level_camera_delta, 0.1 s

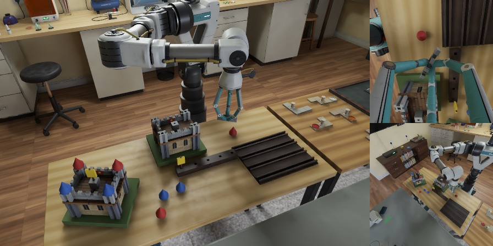R 136 586 783, -1 100 4, -23 4 -97, 3, tips 0 -13 199, 4 4 199, -4 4 199. Base. Camera 720, -2 61 79, 100 4 0

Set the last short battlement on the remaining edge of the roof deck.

R457471501502543504497t500511496i489492495m513492494 B500500500
